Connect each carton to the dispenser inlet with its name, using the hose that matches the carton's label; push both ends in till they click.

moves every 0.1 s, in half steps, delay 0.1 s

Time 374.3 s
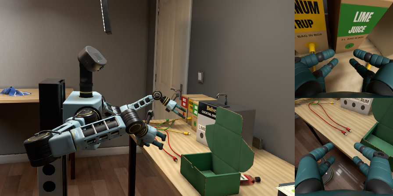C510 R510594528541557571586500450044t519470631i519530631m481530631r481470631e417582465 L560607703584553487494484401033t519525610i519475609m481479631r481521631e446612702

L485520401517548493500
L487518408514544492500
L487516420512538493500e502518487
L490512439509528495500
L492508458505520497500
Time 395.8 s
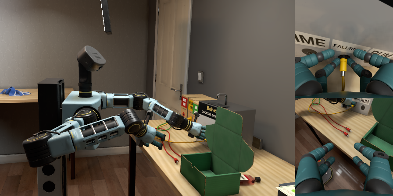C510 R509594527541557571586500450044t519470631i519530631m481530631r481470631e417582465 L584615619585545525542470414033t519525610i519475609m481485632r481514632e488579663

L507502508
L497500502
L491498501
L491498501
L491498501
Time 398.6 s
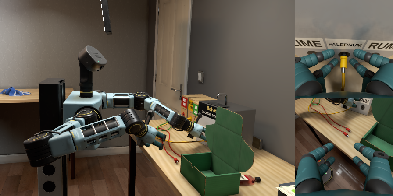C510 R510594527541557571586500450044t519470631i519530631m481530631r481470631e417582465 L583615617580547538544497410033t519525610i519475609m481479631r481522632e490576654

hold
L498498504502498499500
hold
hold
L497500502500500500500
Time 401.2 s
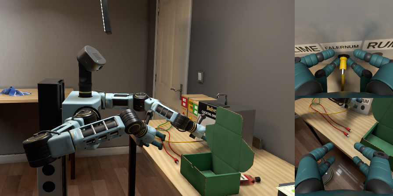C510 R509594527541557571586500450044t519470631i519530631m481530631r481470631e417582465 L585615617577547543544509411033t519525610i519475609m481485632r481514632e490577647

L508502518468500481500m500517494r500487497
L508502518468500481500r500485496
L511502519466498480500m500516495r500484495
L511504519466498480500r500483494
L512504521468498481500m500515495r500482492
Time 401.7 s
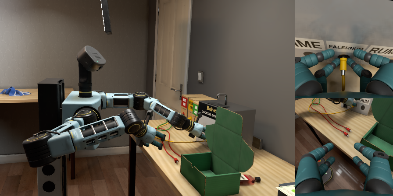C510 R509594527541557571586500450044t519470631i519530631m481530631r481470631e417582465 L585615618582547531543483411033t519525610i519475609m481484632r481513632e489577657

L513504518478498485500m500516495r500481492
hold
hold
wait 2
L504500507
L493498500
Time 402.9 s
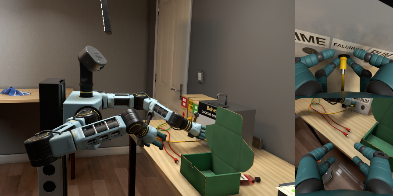C510 R510594527541557571586500450044t519470631i519530631m481530631r481470631e417582465 L584615619585545526542469415033t519525610i519475609m481484632r481514632e488578663

Lm500506499r500487494
Lr500485493
Lm500495500r500497497
Lm500492499r500504498
Lm500492498r500511500
Lm500495499r500514501
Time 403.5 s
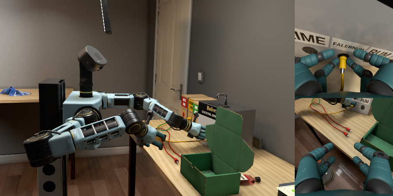C510 R510594527541557571586500450044t519470631i519530631m481530631r481470631e417582465 L584615618586544526542469415033t519525610i519475609m481480633r481513630e488579663

Lm500501500r500509502
Lm500503500r500502501
Lr500498501
Lr500497500
hold
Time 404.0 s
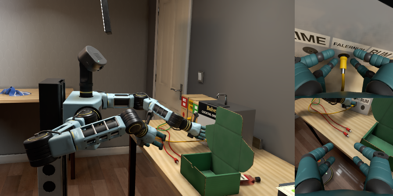C510 R510594527541557571586500450044t519470631i519530631m481530631r481470631e417582465 L584615619586544526542469415033t519525610i519475609m481478632r481523631e488579663

hold
L498498501504500502500
L497498499509500504500
L498498497519500510500
L498498497527500515500
L500498496532500516500
L499498494532500516500
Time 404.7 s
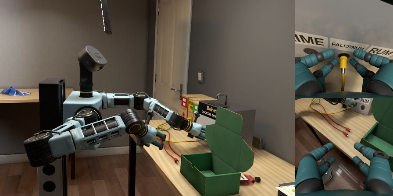C510 R510594527541557571586500450044t519470631i519530631m481530631r481470631e417582465 L584615618584546530543479412033t519525610i519475609m481479632r481522631e489578660

L498498497529500514500
L496498498520500511500
hold
hold
hold
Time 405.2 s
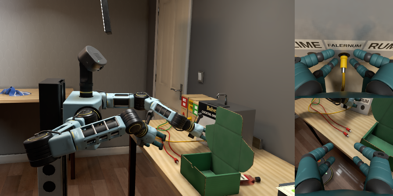C510 R510594527541557571586500450044t519470631i519530631m481530631r481470631e417582465 L584615617579547539544499410033t519525610i519475609m481479632r481522631e490576653

hold
Lm500510499r500489500
hold
hold
Lm500505500r500495499
Lm500508499r500492498
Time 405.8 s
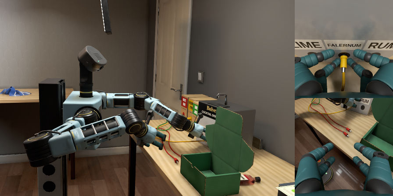C510 R510594527541557571586500450044t519470631i519530631m481530631r481470631e417582465 L584615617579547539544500410033t519525610i519475609m481485632r481514632e490576653

Lm500511498r500489497
Lm500513497r500487496
Lm500515495r500484494
Lm500517493r500482492
hold
L499500503502500499500
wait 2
L503500501509500504500
L504500500519500510500
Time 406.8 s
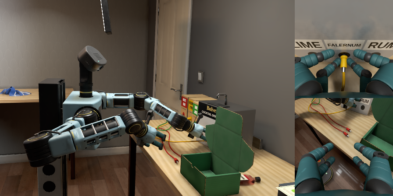C510 R510594527541557571586500450044t519470631i519530631m481530631r481470631e417582465 L584615617579547539544500410033t519525610i519475609m481487633r481513632e490576653

L506500499529500514500
L509500499529500514500
L513500506512500505500
L518500515493500495500m500503498r500497499
L518500520477500488500m500506496r500496498
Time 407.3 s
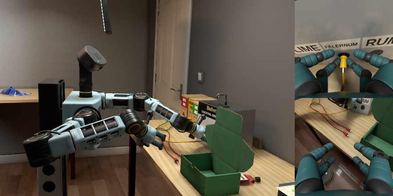C510 R509594527541557571586500450044t519470631i519530631m481530631r481470631e417582465 L584615616576546546544517412033t519525610i519475609m481486633r481512632e490576646

L516500521470500485500m500508495r500496498
L512502521468500481500m500513494r500493498
L511502519468500481500m500516494r500490498
L508502518468500481500m500515496r500487498
L510502517467498482500m500513498r500487498
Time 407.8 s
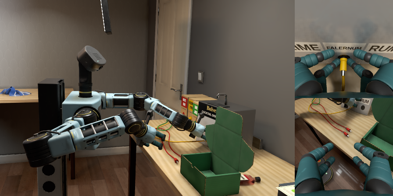C510 R509594527541557571586500450044t519470631i519530631m481530631r481470631e417582465 L585615618580548537544496410033t519525610i519475609m481485631r481515631e490577653

L511502519466498480500m500511499
L514504520468498481500r500484495
L514504520478498485500m500514497r500483493
hold
hold
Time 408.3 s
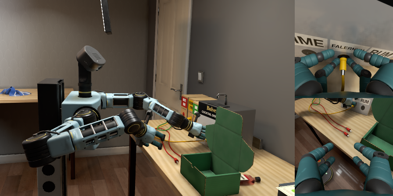C510 R509594527542557571586500450044t519470631i519530631m481530631r481470631e417582465 L585615619585546526542472414033t519525610i519475609m481484633r481513633e489578662

Lm500513497
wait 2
L504502507
L494498501
L490498499
hold
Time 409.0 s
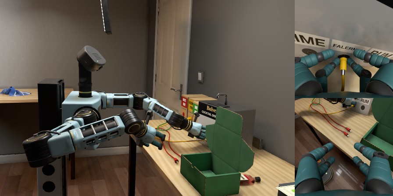C510 R509594527541557571586500450044t519470631i519530631m481530631r481470631e417582465 L584615619585545526542470414033t519525610i519475609m481484633r481514633e488578663

hold
Lm500513497
hold
hold
Lm500505499r500497497
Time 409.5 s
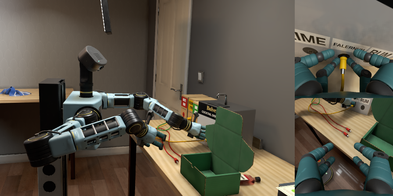C510 R510594527541557571586500450044t519470631i519530631m481530631r481470631e417582465 L584615619586545526542470415033t519525610i519475609m481484634r481514633e488578663

Lm500502499r500503498
Lm500499498r500508498
Lm500496498r500510499
Lm500494498r500508501
Lm500496499r500502501
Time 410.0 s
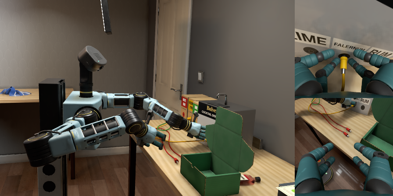C510 R510594527541557571586500450044t519470631i519530631m481530631r481470631e417582465 L583615619586545526542470415033t519525610i519475609m481483633r481520631e488578663

Lr500498501
Lm500500499r500497500
hold
Lr500499499
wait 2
L497498499504500502500
L495498499509500504500
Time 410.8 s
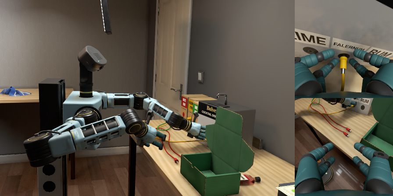C510 R510594527541557571586500450044t519470631i519530631m481530631r481470631e417582465 L583614619586545526542470415033t519525610i519475609m481479631r481521631e488578663

L493498495519500510500
L491500492529500514500
L489500488535500517500
L488502486539500519500
L488500486540500521500
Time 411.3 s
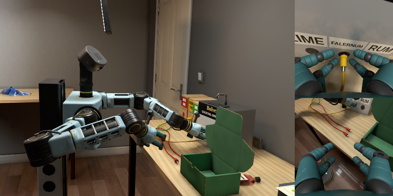C510 R510594527541557571586500450044t519470631i519530631m481530631r481470631e417582465 L582615617582546533543485411033t519525610i519475609m481479631r481521631e489577658

L488500486540498521500
L486500487540498521500
L487502489538500518500
L488502491530500515500
L492502493522500510500
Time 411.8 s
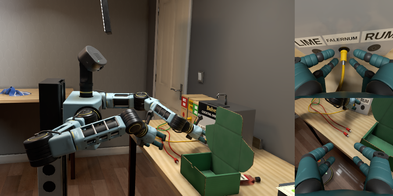C510 R510594527541557571586500450044t519470631i519530631m481530631r481470631e417582465 L580615615576546546544517412033t519525610i519475609m481479631r481521631e490575647

hold
hold
hold
hold
Lm500512499r500489500
hold
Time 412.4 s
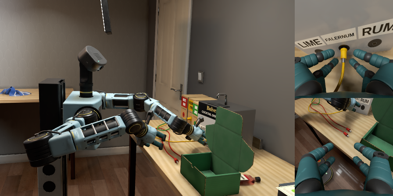C510 R510594527541557571586500450044t519470631i519530631m481530631r481470631e417582465 L579616614573545551543528414033t519525610i519475609m481479631r481521631e490576643

Lm500512499r500488499
Lm500508499r500492499
Lm500512497r500491498
Lm500514496r500487496
Lm500516494r500484494
Lm500518492r500482492
Lm500519491r500481491
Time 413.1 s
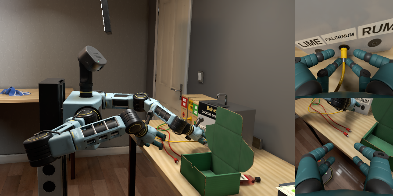C510 R510594527541557571586500450044t519470631i519530631m481530631r481470631e417582465 L579616614573545551543528414033t519525610i519475609m481490632r481510632e490576643

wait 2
L507498508
L513496511499500498500
L515496514490500494500
L513496515480500489500
L511500519470500485500m500507496r500493497
L509500520466500480500m500510495r500490495
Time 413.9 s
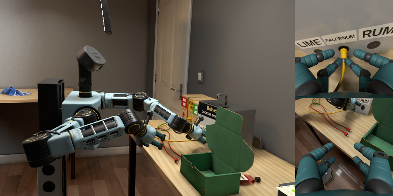C510 R509594527541557571586500450044t519470631i519530631m481530631r481470631e417582465 L580615614575546548543521412033t519525610i519475609m481490632r481510632e490576645

L509500520466500480500m500512494r500488494
L509500520466500480500m500517492r500485493
L508502518466500480500m500518492r500482491
L508502518466498480500m500517493r500483492
L507502517466498480500
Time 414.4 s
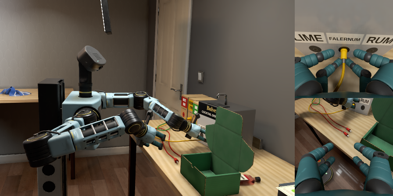C510 R509594527541557571586500450044t519470631i519530631m481530631r481470631e417582465 L580615616580547536544493410033t519525610i519475609m481489631r481510631e490576655

L504500516466498480500
L504500516464500481500
L505502518467500482500
L506502515476500486500
hold
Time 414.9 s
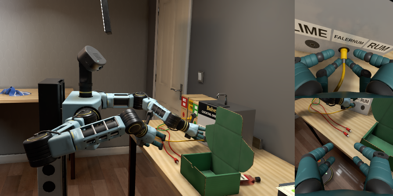C510 R509594527541557571586500450044t519470631i519530631m481530631r481470631e417582465 L580616617586545524542467415033t519525610i519475609m481490631r481510631e488578664

L509500511
hold
hold
L499500505
L491498501
L490498499
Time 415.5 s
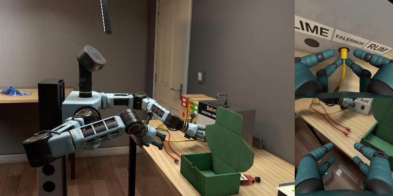C510 R509594527541557571586500450044t519470631i519530631m481530631r481470631e417582465 L580616617587544523541463416033t519525610i519475609m481490631r481510631e488579666

L490498499499498498500
hold
hold
hold
hold
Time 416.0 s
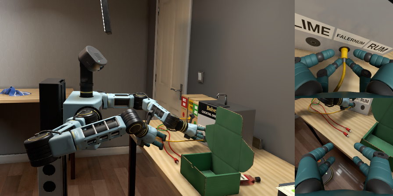C510 R510594527541557571586500450044t519470631i519530631m481530631r481470631e417582465 L579616617587544524541463417033t519525610i519475609m481490631r481511631e488579666

Lm500491499r500511500
Lm500492498r500509499
Lm500492498r500508498
Lm500489500r500508500
Lm500494501r500503500
Lr500501501
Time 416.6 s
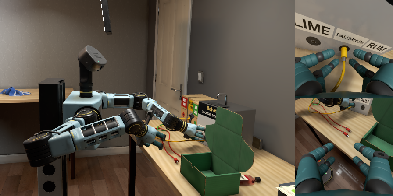C510 R510594527541557571586500450044t519470631i519530631m481530631r481470631e417582465 L579615617587544524541463417033t519525610i519475609m481480630r481521630e488579666

Lm500500501
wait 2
Rt500498501i500502501m500502501r500498501
Rt500489502i500511502m500511502r500489502
Rt500477502i500523502m500523502r500476502
Rt500473500i500531500m500531500r500469500
Rt500475498i500527498m500527498r500473498
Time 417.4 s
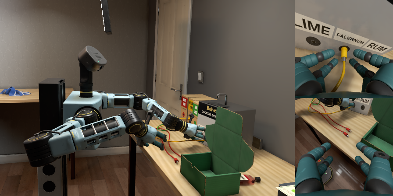C510 R510594527541557571586500450064t519459633i519539633m481539633r481461633e417582465 L579616617587544523541463417033t519525610i519475609m481479631r481521631e488579666

hold
hold
hold
hold
R506500506t500512500i500488500m500488500r500512500 L493490500
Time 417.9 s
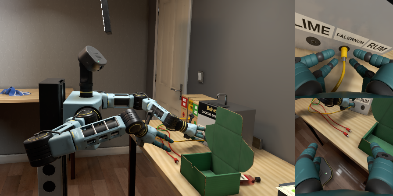C510 R510594527541557571586500450112t519434631i519566631m481566631r481434631e417582465 L579616617587544523541463417033t519525610i519475609m481479631r481521631e488579666

R515500514500502500500i500488500m500488500r500512500 L488480495501500502500
R533500525502506499500t500511500i500489500m500489500r500511500 L481466490506502506500
R549502537502508499500t500510499i500490499m500490499r500510499 L473456485510504513500
R569502548502512499500t500511498i500489499m500489499r500510499 L463446487515506519500
R585504560501514497500t500511493i500489495m500489495r500511495 L451444491518510524500
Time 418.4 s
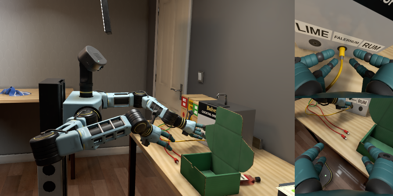C510 R516594531543557570585500447084t519451631i519551631m481551631r481449631e422580463 L575610615585546524542467415033t519525610i519475609m481479631r481521631e488576666

R594504568502516496500t500515485i500488488m500488488r500512488 L438446508520518523500
R595504570502516496500t500515483i500483482m500483482r500517482 L425452527518526520500
R585502564502514496500t500512487i500486485m500486485r500514485 L410458549515534514500
R573500555502512496500t500508491i500489488m500489488r500511488 L398462568512540509500e425470626
R553500541502510496500t500503497i500496495m500496495r500504495 L390466577508546507500
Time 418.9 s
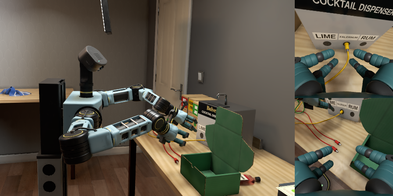C510 R535596544550556566580500440041t519472613i519529614m481529614r481470615e445577462 L562600618582555517530484406033t519525610i519475609m481479631r481521631e483568675

R537500529t500502498i500498497m500498497r500502497 L385468582507548505500
Ri500500499m500500499r500501500 L384470583506548503500
Rt500504498i500495498m500495498r500506498 L382470584508550502500
Rt500501500i500498499m500498499r500502499 L382468584507550500500
R498498501500502500500t500503498i500494497m500494497r500506497 L381468582507550500500
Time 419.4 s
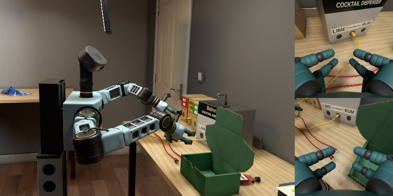C510 R542596548553554565578500437032t519477609i519525610m481525610r481476610e455577463 L539594635582556491496490401033t519525610i519475609m481479631r481521631e459567703

Rt500499500i500501499m500501499r500499499 L383468581505550501500
Ri500501500m500501500 L384472580505550501500
Rt500498501 L385476582506550499500
L387482581506550499500
L386496579505550497500e345566467
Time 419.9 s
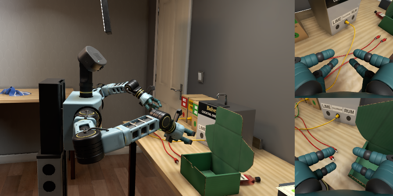C510 R542596548553554565577500436032t519476609i519524609m481524609r481476609e455577463 L517589650576557469466495406033t519525610i519475609m481479631r481521631e419576716

L389508575503550498500
L400520567503546498500
L414526559503540498500
L435526544502530499500
L455520530502520499500
